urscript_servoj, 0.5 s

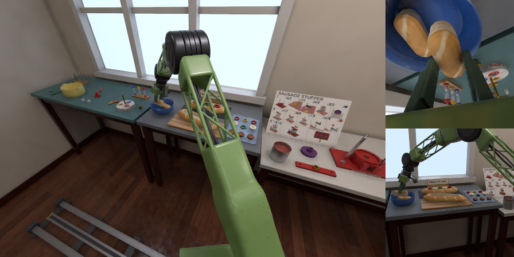R joints -18 46 73 15 42 142, 1026 367 101, 26 27 -93, -72 69 0, 38. Torso joints 547. Base. Camera 26 188 620, 78 -6 -62, -7 -100 0
servoj([-0.3217, 0.8052, 1.2797, 0.2658, 0.7326, 2.4860])
rq_move(161)
set_torso([0.547])
set_base([0.000, 0.000, 0.0000])

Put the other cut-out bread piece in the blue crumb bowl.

servoj([-0.3216, 0.8418, 1.3291, 0.2951, 0.6490, 2.4479])
rq_move(164)
set_base([0.000, 0.000, -0.0001])
